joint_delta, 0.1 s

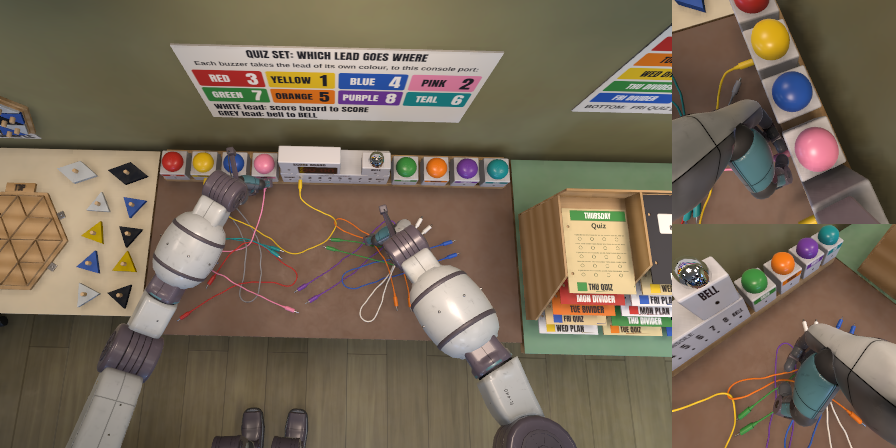R joints 105 60 -102 91 78 -60 107, 769 -369 93, 2 57 -82, 41 -75 -52, 10, tips 24 37 133, 26 80 136, 9 54 92. L joints 73 4 -38 58 29 -84 129, 929 -39 45, 30 -67 -68, -4 -73 69, 0, tips 24 -45 133, 27 -69 137, 9 -56 78. Torso joints 493. Base. Camera 550 -255 1236, 22 0 -98, 2 -100 1

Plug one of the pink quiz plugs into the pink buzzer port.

R499498500497501501499501t500500500m500500500 L508495500482500508493501t504480489i505521486m500500500 B500500500
